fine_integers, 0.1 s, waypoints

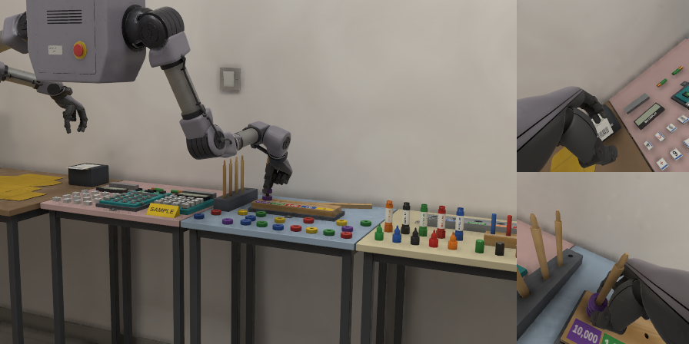R 559 -292 71, -6 29 -95, 100 5 -5, 17, tips 15 24 124, 22 68 125, 5 45 64, -12 43 56, -28 40 51. L 439 462 243, 0 0 -100, -100 0 0, 48, tips 15 -15 124, 23 -78 125, 5 -78 125, -11 -40 66, -27 -38 59. Base. Camera -1507 -1339 526, 87 46 -17, 47 -88 1
55900,-29237,7104,-19909,-20844,-2476,1696,1490,2408,12437,2230,6750,12533,500,4457,6353,-1177,4296,5619,-2777,4028,5109,43902,46215,24341,22169,-22240,-4,4814,1466,-1481,12407,2330,-7794,12502,500,-7796,12499,-1133,-4029,6589,-2710,-3786,5920,0,0,0

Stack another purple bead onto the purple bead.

55905,-29241,6103,-19893,-20933,-2364,1826,1493,2319,12426,2232,6862,12520,500,4459,6399,-1167,4300,5611,-2777,4028,5208,43954,46239,24319,22210,-22123,-19,4800,1504,-1464,12405,2326,-7798,12499,500,-7777,12506,-1139,-4028,6599,-2717,-3784,5928,15,-14,13
